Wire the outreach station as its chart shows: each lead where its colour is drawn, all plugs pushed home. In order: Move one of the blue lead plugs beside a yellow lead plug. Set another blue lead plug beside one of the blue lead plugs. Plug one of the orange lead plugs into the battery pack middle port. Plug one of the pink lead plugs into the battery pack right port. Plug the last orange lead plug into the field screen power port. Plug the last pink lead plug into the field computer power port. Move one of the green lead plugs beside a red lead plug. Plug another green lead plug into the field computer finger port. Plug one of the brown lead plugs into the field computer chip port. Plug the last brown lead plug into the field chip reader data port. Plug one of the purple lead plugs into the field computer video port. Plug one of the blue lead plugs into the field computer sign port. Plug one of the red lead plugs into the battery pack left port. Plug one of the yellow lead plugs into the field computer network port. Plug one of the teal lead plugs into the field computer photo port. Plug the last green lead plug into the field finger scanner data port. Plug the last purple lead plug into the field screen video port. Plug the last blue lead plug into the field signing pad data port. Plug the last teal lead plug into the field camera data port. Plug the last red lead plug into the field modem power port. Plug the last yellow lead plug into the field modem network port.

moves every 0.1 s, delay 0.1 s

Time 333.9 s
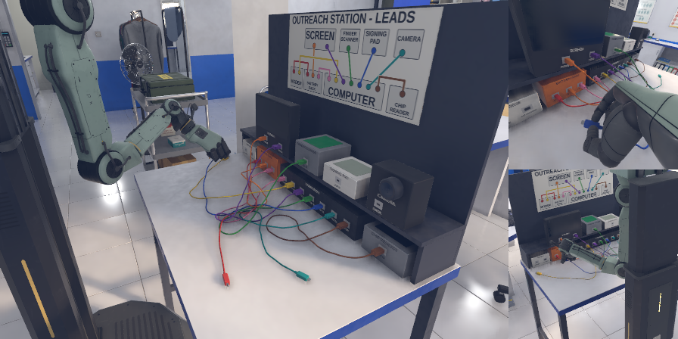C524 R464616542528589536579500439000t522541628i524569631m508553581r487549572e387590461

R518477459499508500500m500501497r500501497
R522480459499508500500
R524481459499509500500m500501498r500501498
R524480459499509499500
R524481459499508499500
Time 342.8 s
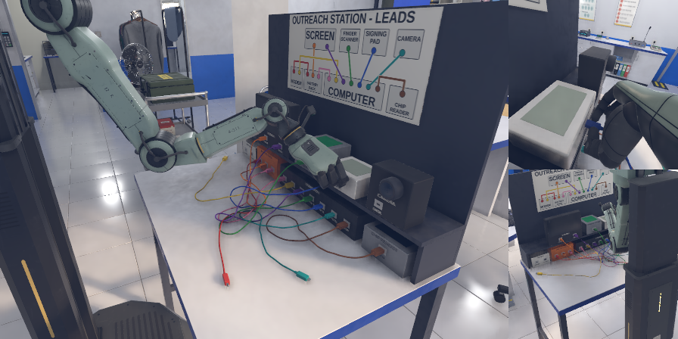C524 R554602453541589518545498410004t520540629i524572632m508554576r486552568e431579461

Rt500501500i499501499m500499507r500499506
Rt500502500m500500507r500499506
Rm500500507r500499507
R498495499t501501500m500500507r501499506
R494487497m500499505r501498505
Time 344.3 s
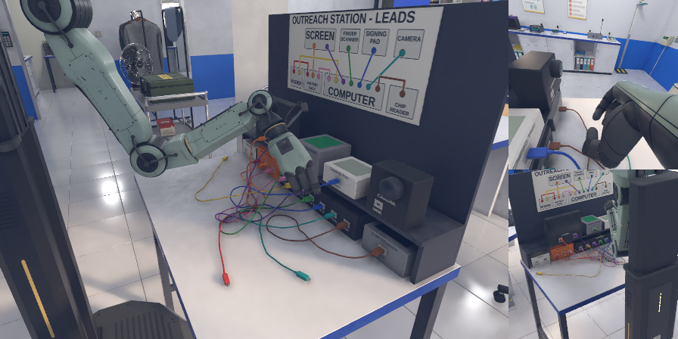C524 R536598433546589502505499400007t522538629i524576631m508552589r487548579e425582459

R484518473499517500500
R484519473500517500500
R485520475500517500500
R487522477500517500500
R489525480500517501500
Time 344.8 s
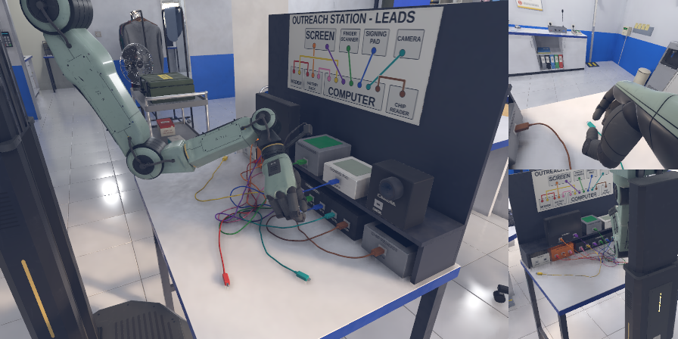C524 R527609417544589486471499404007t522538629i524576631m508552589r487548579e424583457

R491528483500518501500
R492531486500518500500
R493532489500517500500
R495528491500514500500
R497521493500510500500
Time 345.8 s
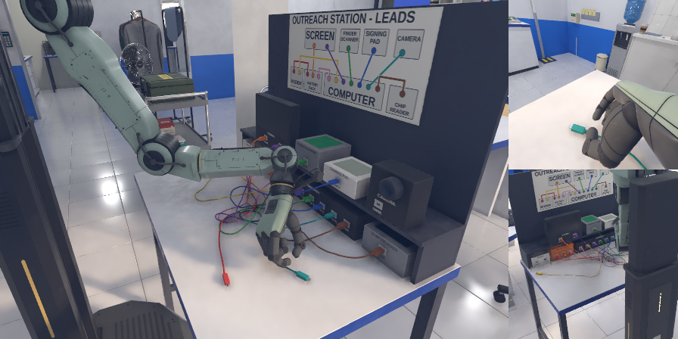C524 R520631405534589469433500426007t522538629i524576631m508552589r487548579e433579455

R506504496500498501500
R511508492500497501500
R511513491500497500500
R509517492500497500500
R505516495500498500500
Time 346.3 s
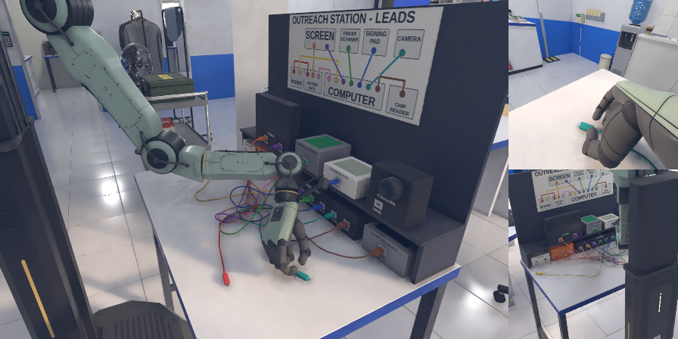C524 R524635403534589471435500424007t522538629i524576631m508552589r487548579e436577453

R501513499
R500507500
R500502500
Rt500499501
hold
Ri500498500
R500501500t500503501i501495500
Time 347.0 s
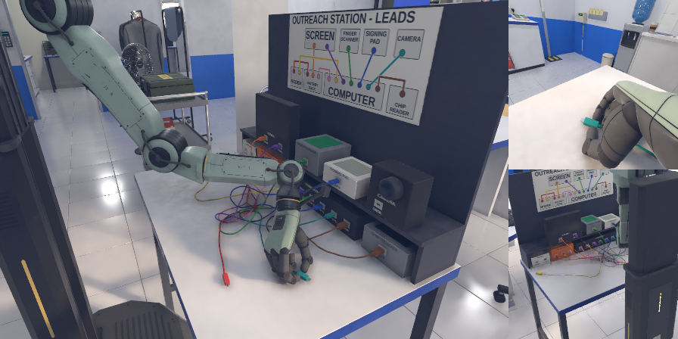C524 R525640401535589471437500423006t522538628i524576630m508552590r487548579e438576453

hold
Rt500503500i501495500
Rt500498500i499500500
Rt500506497i501492496m500500498r500501499
R499499500t501515492i503485491m500500496r500500497
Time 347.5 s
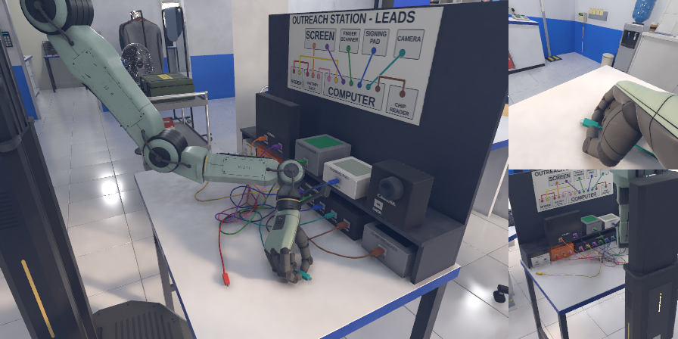C524 R526640402535589471437500423002t523540629i524571631m508552590r487548579e438576453

R497491502500499500500t502522488i504480487r500500496
R496481503500498500500t502517491i503484490m500500496
R500477502500497500500t502514494i502486493m500500496r500500497
R507475498500495500500t502511496i501488494m500500496r500500497
R519475491500494500500m500500496r500500497
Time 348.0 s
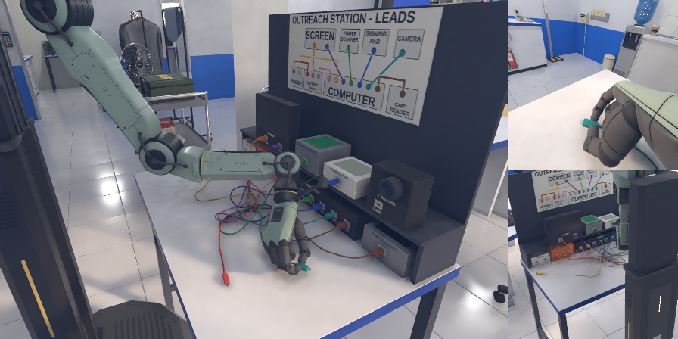C524 R525633402536589472439500421000t522542627i527569630m508552584r487548575e435577453

R531475485500493500500t502509496i500490494m500500496r500501497
R536473484499491500500i500490495m500500496r500501497
R536471486499489500500t502510495i501489494m500500497r500501497
R535467490500486500500t502513494i502487493m500501497r500501497
R532466495500484499500t502515492i503485491
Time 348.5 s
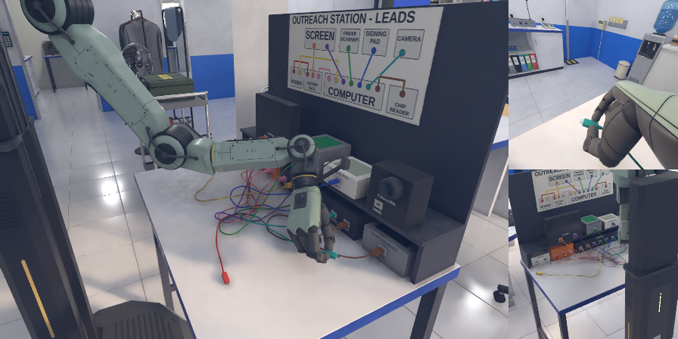C524 R541619396539589478452499412000t523542628i524569631m508552578r487549570e444571449

R527470499500483499500t503518491i504483489m500501499r499502499
R521477503500483500500t503520490i504481488r499502499
R514486508500482500500t503522488i505479486
R508492512500482499500t502520489i504480487
R504496513500482499500t503520489
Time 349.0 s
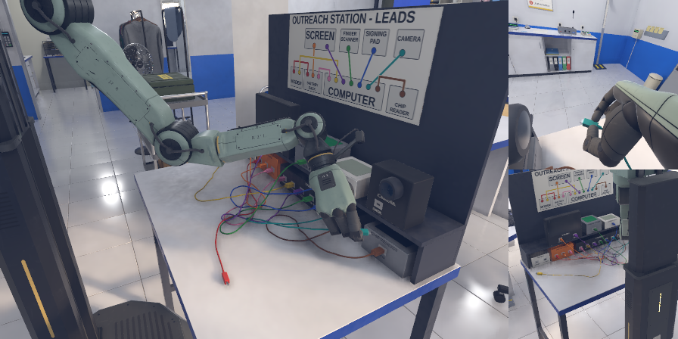C524 R555605396544590492483499401000t523542628i524570631m508554576r486552567e447569447

R503497513499482499500t503518490i504482488
R503498513499482499500t502516492i502484490
R504498514500482499500t502518490i503482488
R503498514500482500500t502516492i502484490
R504497513500482500500t502518490i499482488
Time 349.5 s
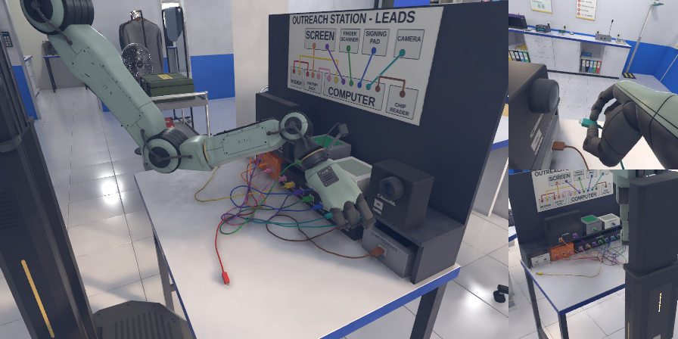C524 R557603405545589507518498402000t523542628i529569631m508554576r486552567e440574447

R506498514501485499500t505521488i504479486
R508500514501489499500t504522487
R512501516500493500500t504520489i504481487
R515501516t504519489
R510501510t503515492i503485491m500501498r500500499
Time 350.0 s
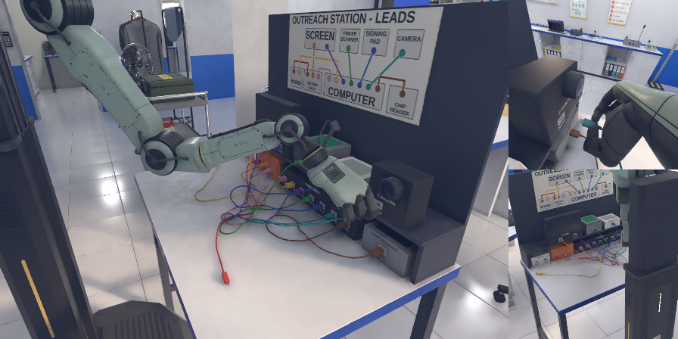C524 R561602413542589517542498409001t522542628i524570631m508554576r486552567e439574446

Rt502511494i502489493r500501498
Rt501510495i502490494m500501499r500500499
Rm500500501
Rr500500501
hold
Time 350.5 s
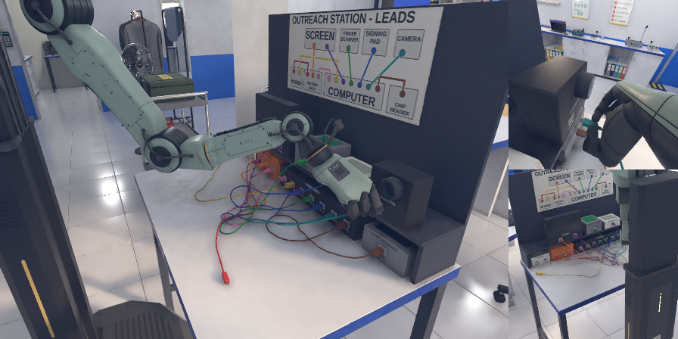C524 R564602416542589517542498409002t523541628i524569631m508555574r486552566e441573447

hold
hold
R500500500500499500500
R500500500
R500500500500500500500
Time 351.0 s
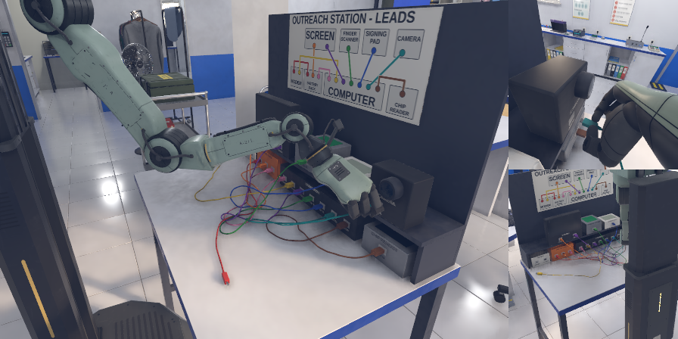C524 R564603416541589518543498410002t523541628i524569631m508555575r486552567e441573447

hold
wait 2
R504499502500497501500
R508498503499494501500
R509499503499496501500
R507500503
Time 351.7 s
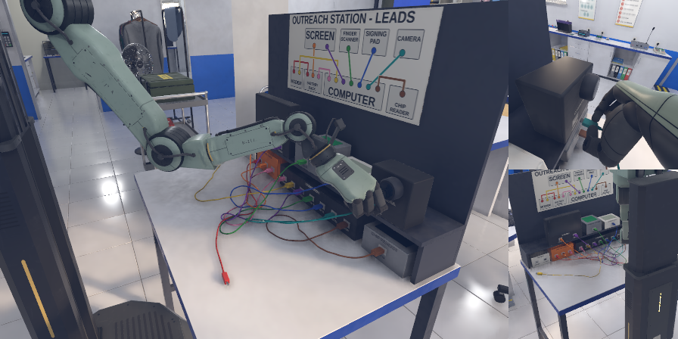C524 R566602417539590519547498412002t523541628i524569631m508555575r486552567e443572447

hold
R500500501
hold
hold
R501500501
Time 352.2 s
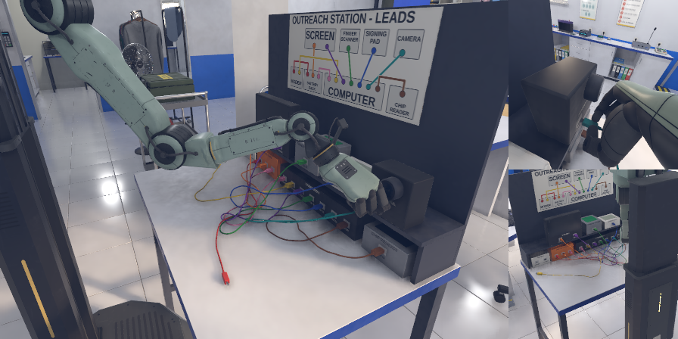C524 R567602417539590519547498412002t523541628i524569631m508555575r486552567e444571447

R502500501
R503499501
R503499501
R503499502t501511495i502489494
R503499503t502513493i503487492
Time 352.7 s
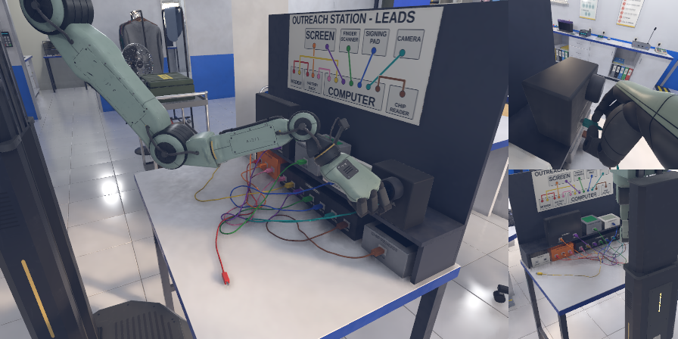C524 R568602418539590519547498412002t523541628i524569630m508555575r486552567e445570447

Rt502516492i503485491
R503500502t503518491i504483489
Rt503520489i503481487
R502500502500499500500t504522488i505479486
hold
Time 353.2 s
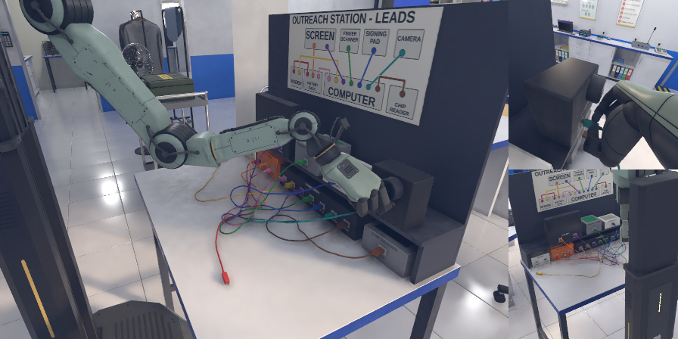C524 R568602418539590519547498412001t522542628i525569630m508555575r486552567e445570447

Rt504523488i504478486
Rt504523487
hold
R501501501
R499502500
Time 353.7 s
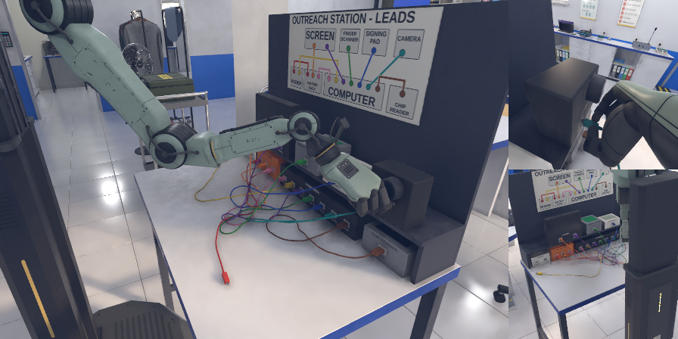C524 R568602418539590519548498412001t522542628i524569631m508555575r486552567e445570447

hold
R500501500t503521488i504479486
R502501501t503517491i504483489m500500499r500500499
R503500502t502513494i502487492
R503500502
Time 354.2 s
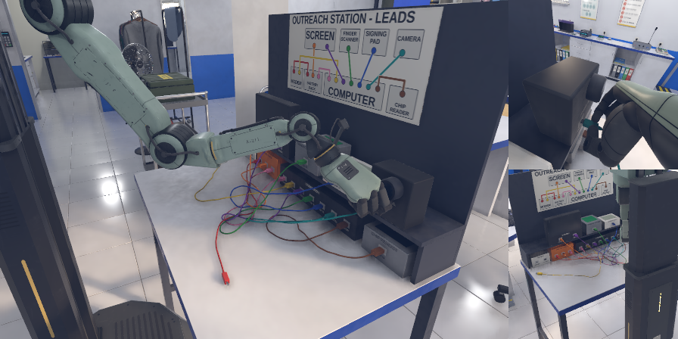C524 R568603418539590520548498412001t522542629i524569631m508555575r486552566e445570447

R504500502t503516492i503485491m500500501r500500501
Rt503518491i504483490
Rt504520489i504481488
Rt504522488i505479486
Rt504523487i505478485r500499500
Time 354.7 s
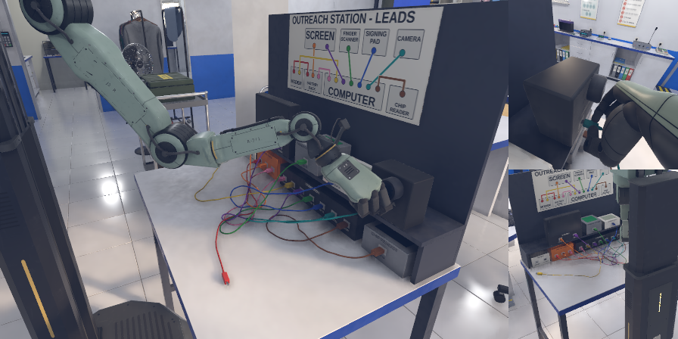C524 R569603418539590519548498412001t522542629i524569631m508555575r486552567e445570447

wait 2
R504499503
hold
R504499504
R505499505
hold
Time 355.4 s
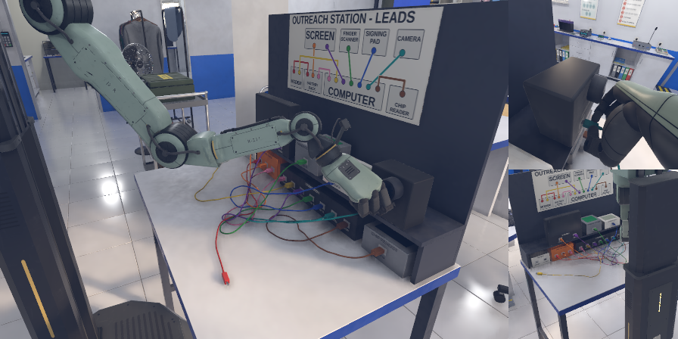C524 R569603418539590519548498412001t522542629i524569631m508555575r486552567e446570447

hold
R505498505
R506497506
R506497507
R506498507
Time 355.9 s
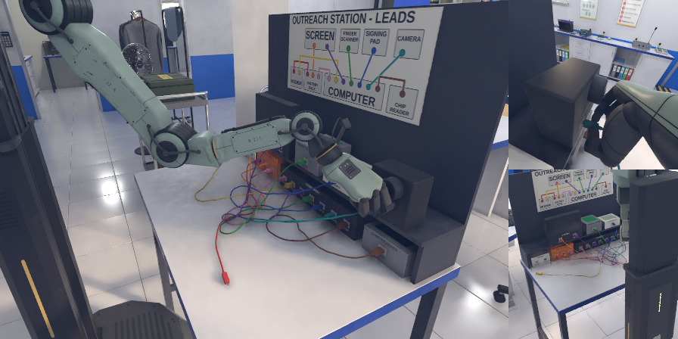C524 R569602418539590519547498412001t521542629i524570631m508555575r486552567e446569447

R507499507
R506500507
R506499507
R507499507
R508499507
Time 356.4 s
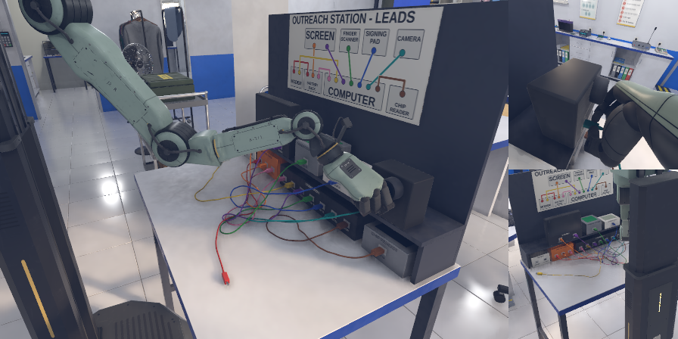C524 R570602418539590519547498412001t521542629i524570631m508555575r486552567e447569447

hold
R504500505
R502500502
R501500502
hold
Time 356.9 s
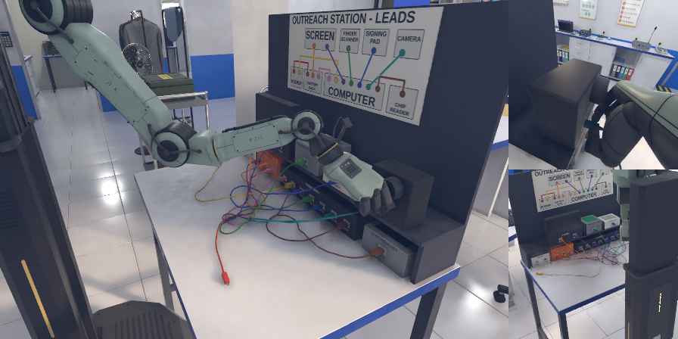C524 R570602418540590520547499412001t520542629i524569631m508555575r486552567e446569447

hold
Rt504518490i504482489
Rt501506497i501494497
Rt500499500i500501500
R501500502
Rt500499500i500501500
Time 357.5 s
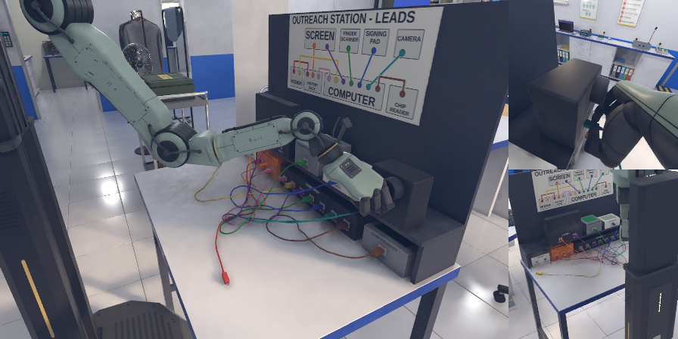C524 R570602419539590520547498412002t521541629i524570631m508555575r486552567e446569447

Rt500499500i500501500
Rt500497500i500503500
Rt500495500i499504500
Ri499504500
Rt500499500i500503500
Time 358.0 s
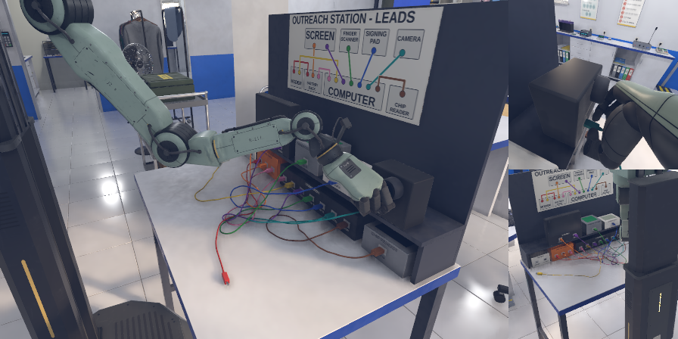C524 R570602419539590520548498412009t520537629i524574631m508555575r486552567e446570447

hold
hold
R500498500500500500500t500501500
R495492498
R489486495500501500500
R483489491500505501500t501500500m500499502r500499502
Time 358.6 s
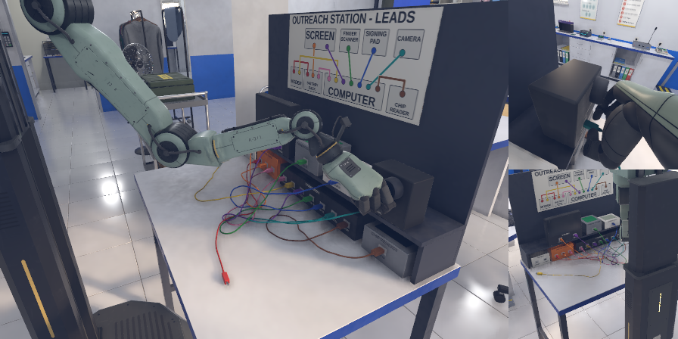C524 R569601418540590520547498412009t520537629i524576631m508555575r486552567e446570447

R479495487500509501500i500499499m500498507r500498506
R473499484500512500500t501500500m500498509r501498509
R467501482500516500500m500499509r501498508
R464504483500518500500t501500500m500500507r500499506
R463506487500518501500
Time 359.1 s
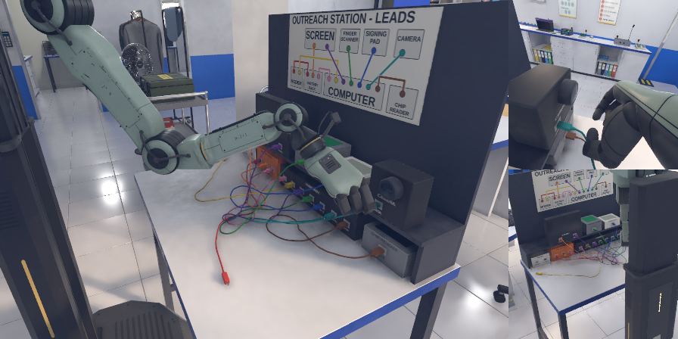C524 R556597411543589512530498405008t521537629i524576630m508552585r487549576e438575448

R461511493500518501500m500500503r500500502
R461514497500518501500
R461516498500518501500r500500501
R461515499500518500500
R461516499500518500500
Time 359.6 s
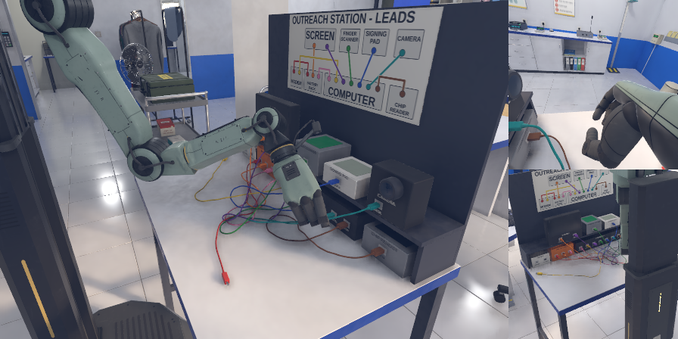C524 R535603406545589497496499400007t522537629i524576630m508552589r487548579e426582451

R461516499500518501500
R461516499500518501500
R461516499500518501500
R461516499500518501500
R461516499500518500500
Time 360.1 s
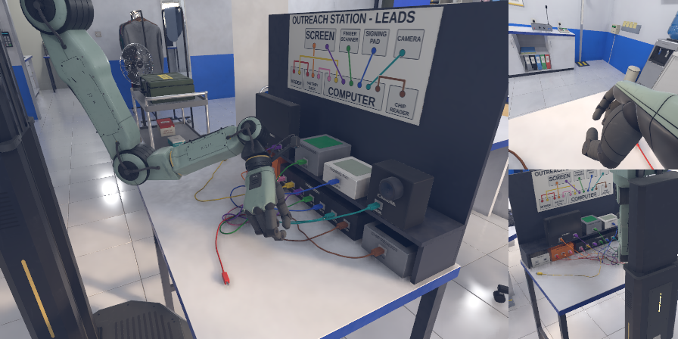C524 R513611405542589482462499407007t522537629i524576630m508552589r486548580e415586455

R462517499500518500500
R463519500501518501500
R464521502501518501500
R465523502500518501500
R466524502500518501500
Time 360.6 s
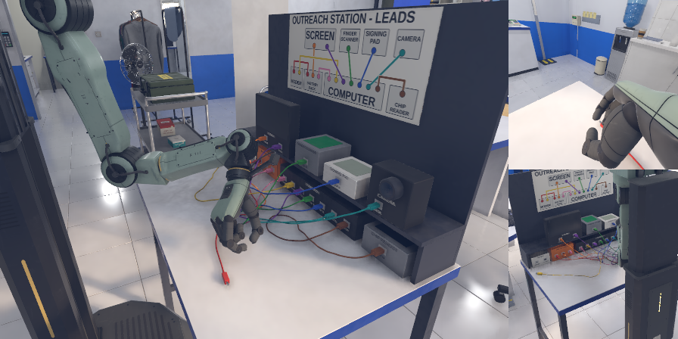C524 R492621405534589470434500425007t522537629i524576630m508552589r486548580e406588456

R468524503500517501500
R475519502500513500500
R483512501500509500500
R490506501500505501500
hold
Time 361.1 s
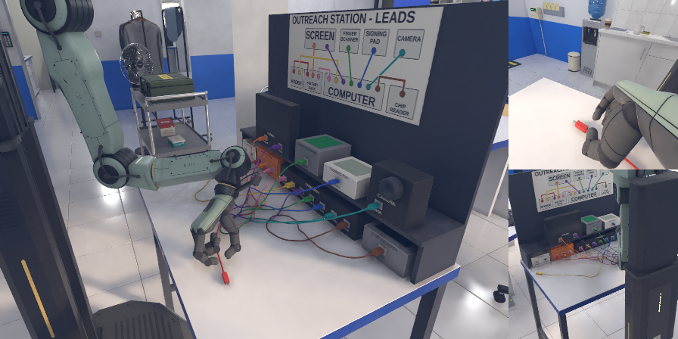C524 R477631405526589462417500445007t522537629i524576630m508552589r486548580e400589456

hold
hold
R504503495501503500500
R507507490501506500500
R509512488500507500500
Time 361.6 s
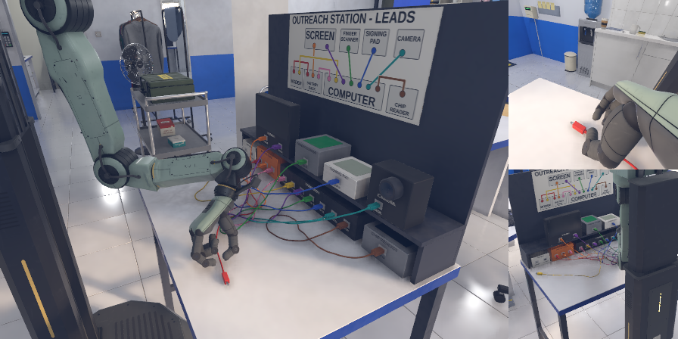C524 R476632405523589461414500449007t522537629i524576630m508552589r486548580e402589456

R509515489500507500500
R505515494
R501513498500501500500
R499508500
hold
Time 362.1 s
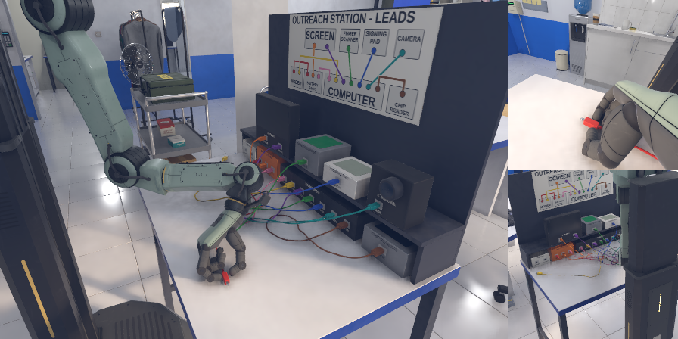C524 R479640400519589459410500457007t522537629i524576630m508552589r486548580e409587454

hold
R500502500t499502499i500497499m500500499r500500499
Rt500506498i501494498m500500497r500500497
Rt500513494i502487494m500500496r500500496
Rt502520491i504482491m500500496
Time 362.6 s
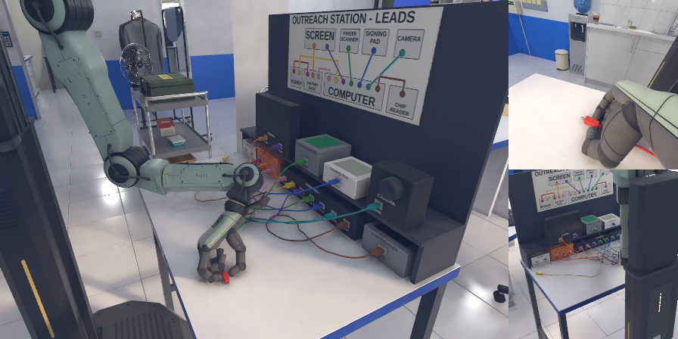C524 R479641400520589459410500457004t523539627i524573629m508552588r486548578e409587454

R500500500m500500496r500500497
Ri502484491m500500496r500500497
Rt502517490i497483489m500500496r500500497
Rt502519490i499481489m500500496r500501497
Rt503520490m500500496r500501497
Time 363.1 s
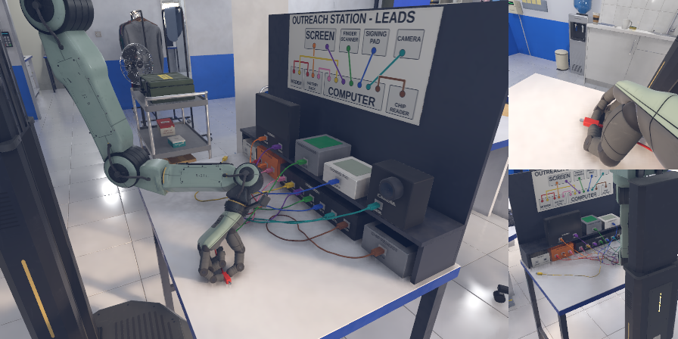C524 R479640400520589459410500457000t522543627i524571630m508552582r486548573e409587454

R499499500t504520489i503479487m500500497r500501497
R499493501500499500500m500501497r500501497
R498485503500498500500t504519490i503481488
R497482507500493500500t503515492i503484490m500501498r500501498
R496484510500488500500t503511495i503488493m500501498r500501498
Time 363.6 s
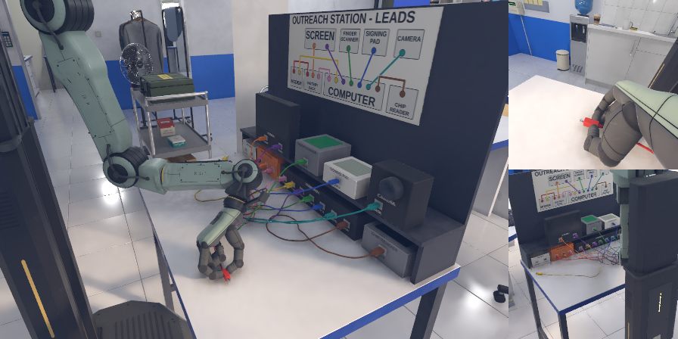C524 R479637401520589460410500455000t522543628i524570630m508553576r486550569e408588454

R497487516500485500500t502511494i499487492r500501498
R499490522500483500500t503514492i496486491m500501500r500501499
R501492525500481500500t503514493i500486492
R501493526500481500500
R501494528500482499500t503517491i498484490r500500501
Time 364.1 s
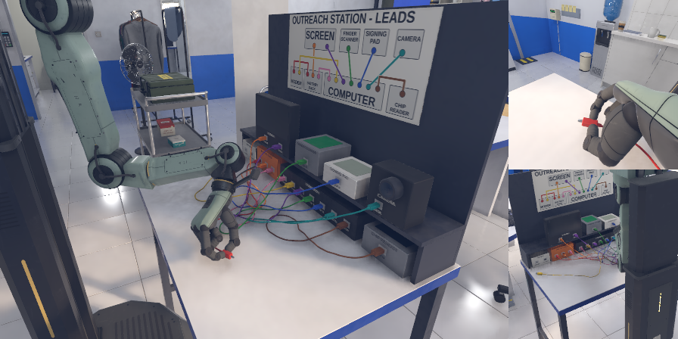C524 R478630411531589468428500431000t523543628i530569630m508554575r486552566e395590457

R499494531500482499500t504519490i501482488
R496494538500482500500t505522488i505480487
R494495545500484500500t504522487
R492496548500485500500
R490496548501486500500
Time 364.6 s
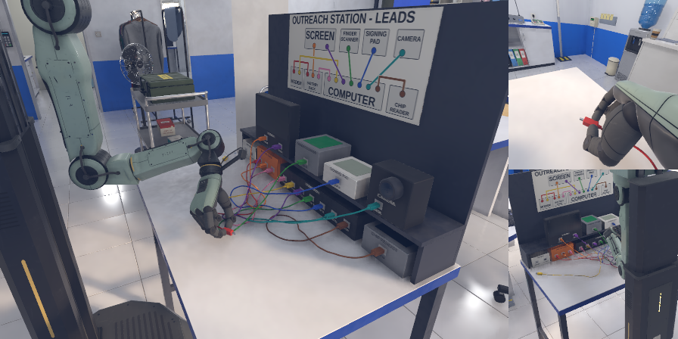C524 R478627432540589479455500411000t523543628i524570630m508554575r486552567e381590457

R490496549501487500500
R490497549501487500500
R489498548501486500500
R487499547502485500500
R487499547502484501500
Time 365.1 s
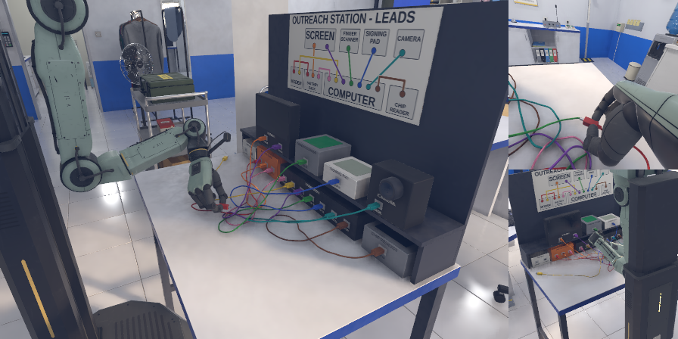C524 R473624457545589488477499403000t523543628i524570630m508554575r486552567e376590452

R487499548501484501500
R487500548501483501500
R488501548501483501500
R488500548501482500500
R488500548501482500500
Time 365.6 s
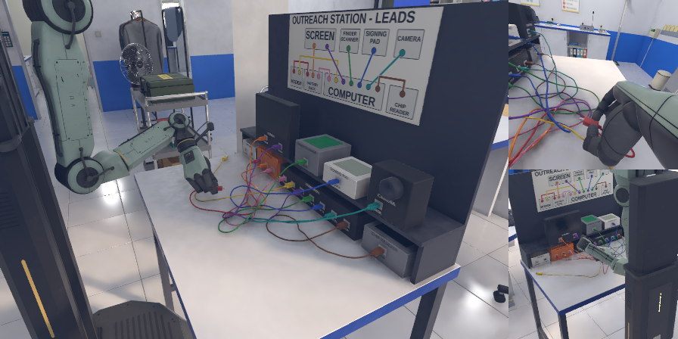C524 R465624487545589504511499401000t523543628i524570630m508554575r486552567e378590449

R488500548501482501500
R489501549502482501500
R491501549502481501500
R491501549501481501500
R491501549501481501500
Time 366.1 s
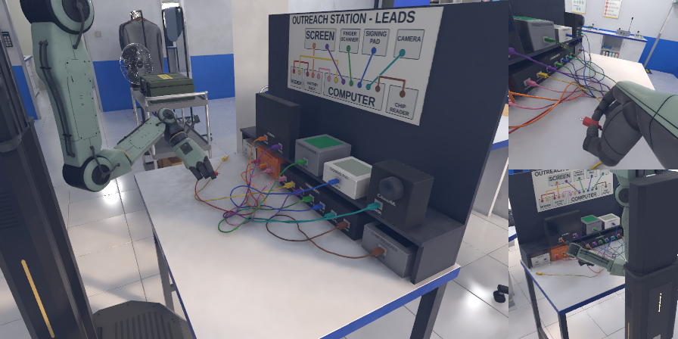C524 R459624511542589518541499409000t523543628i524570630m508554575r486552567e383590452

R493501550501481500500
R495501550501483500500
R496501550501486500500
R499501550501488500500
R501501551501488501500
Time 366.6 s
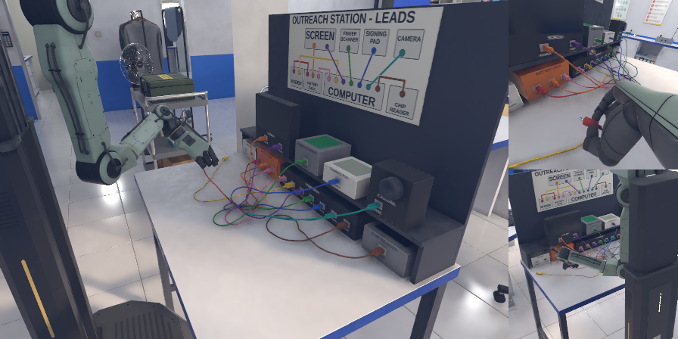C524 R454625542533589532570499429000t523543628i524570630m508554575r486552567e387590462

R501501551501489501500
R501501550501490500500
R501501551502490500500
R501501550502490500500
R502501547501492500500
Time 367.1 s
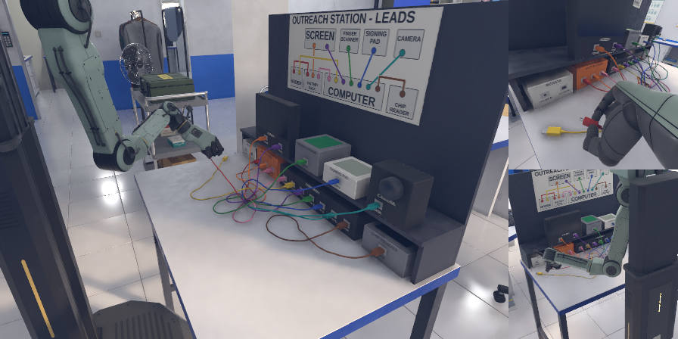C524 R455625571525589538583500445000t523543628i524570630m508554575r486552567e391588480

R504501541501495500500
R506501528501501500500
R508502514500508500500
R511502504499514500500t503520489i504481488
R513503499499517500500t503520488i504481487
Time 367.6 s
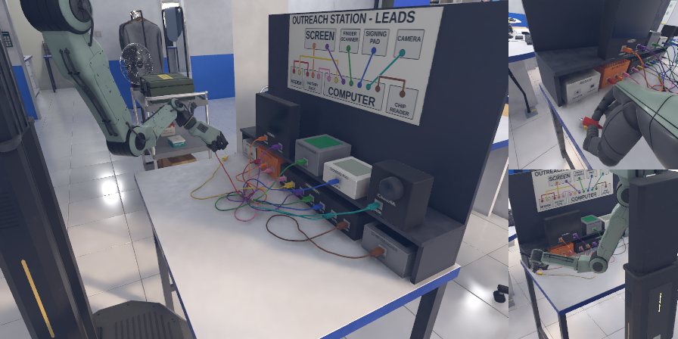C524 R457627589525589539585500447000t523543628i524570630m508554575r486552567e395582496

R513504497499518500500t504521487i505480486
R514504497499519501500
R514503497499519501500
R514503497499518501500
R515504498499515501500
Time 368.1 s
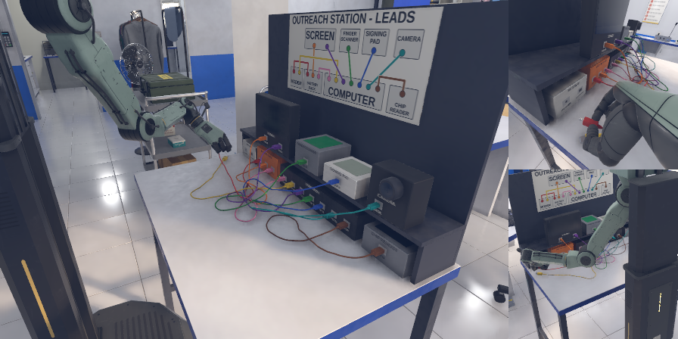C524 R465629587536589527561499421000t524543628i524570630m508554575r486552567e400574511

R517503499499512500500
R520504500499508500500
R520504501
R513502501500501501500
hold
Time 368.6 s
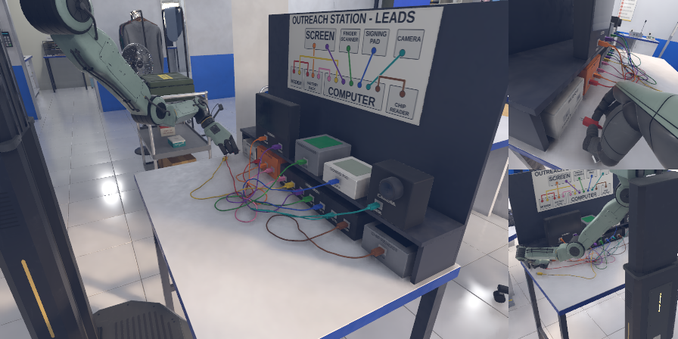C524 R476631587540590519545498411000t524543628i524570630m508554575r486552567e408564522

R500499500t502520489i504481488
Rt502516492i503485491m500500499r500501499
Rt501512494i502489493m500500498r500501498
Rt502509496i502491495m500500499r500501499
hold
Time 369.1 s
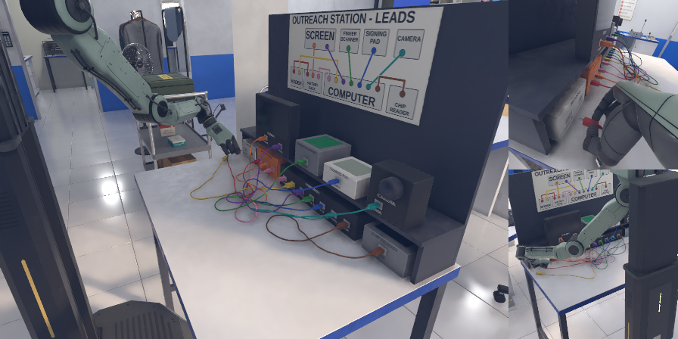C524 R477631587540590519545499411000t523543628i524570630m508554574r486553566e409563523

R501500501m500500501r500499501
R504501504
R507501507
R508501506
R507500504t502510495i502490494m500500501
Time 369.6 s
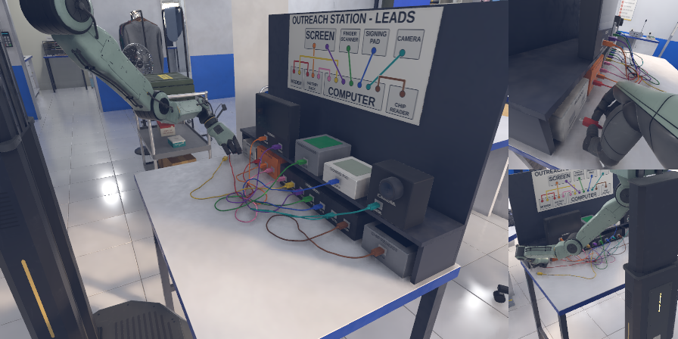C524 R478632588540590519545499411000t524543628i525570630m508554575r486552567e410560526

Rt501509496i501491495
hold
hold
hold
R501500501
